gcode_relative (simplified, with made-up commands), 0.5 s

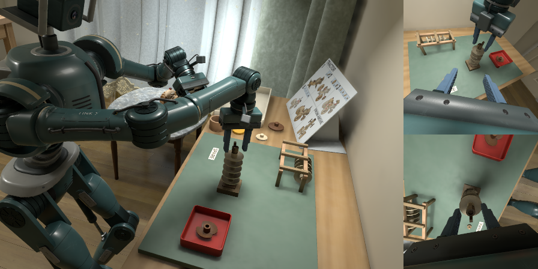R 558 -2 1027, -1 -1 -100, -94 -33 1, 46. L 447 132 1074, 60 -54 -59, -66 -75 1, 60. Base. Camera 520 -787 1527, -7 85 -51, 99 13 7

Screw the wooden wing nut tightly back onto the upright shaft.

T1 G91 G1 X0.0 Y-0.4 Z0.1 A0.6 B0.3 C55.5 S46.5
